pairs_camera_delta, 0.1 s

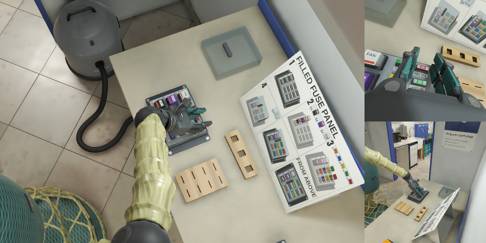R 58 -7 1306, 67 -3 74, 39 87 -32, 36. Camera 1297, 2 -34 -94

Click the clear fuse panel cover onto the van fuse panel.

position x=+1 y=-4 z=-11
